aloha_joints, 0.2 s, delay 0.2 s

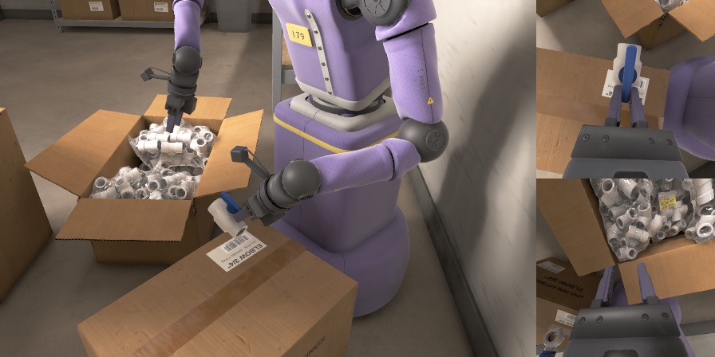R joints 41 85 -73 126 28 -61 -60, 283 -320 439, 19 -26 -95, -81 -58 -1, 33. L joints 16 28 -24 102 60 -58 112, 349 55 407, 19 -67 -72, -98 -18 -9, 11. Torso joints 21. Camera 720 566 913, -54 -63 -56, -76 65 0
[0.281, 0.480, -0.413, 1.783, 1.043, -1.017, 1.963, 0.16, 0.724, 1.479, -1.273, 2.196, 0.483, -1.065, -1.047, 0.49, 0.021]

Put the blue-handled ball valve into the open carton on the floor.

[0.345, 0.241, -0.434, 1.512, 1.224, -0.834, 1.755, 0.00, 0.966, 1.144, -1.270, 2.173, 0.648, -1.445, -0.989, 0.49, 0.021]
